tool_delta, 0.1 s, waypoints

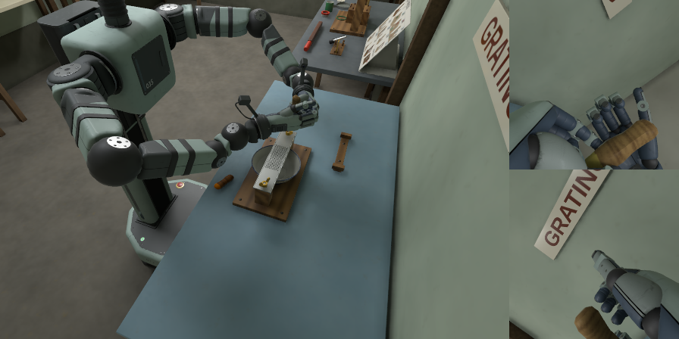R 129 417 612, 51 -25 82, 86 8 -51, 0, tips 54 81 67, 19 68 89, 4 71 93, -11 66 89. L 117 457 615, -67 -21 -71, -70 -13 70, 10, tips 13 -23 105, 13 -53 105, 6 -37 54, -8 -36 49. Base. Camera 751, 1 75 66, 100 -1 0

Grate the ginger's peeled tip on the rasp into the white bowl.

R505487518500501504500i500500500m500500500r500500500 L500500499500500500490t501494499i501506498m500500500r500500500 B500500500
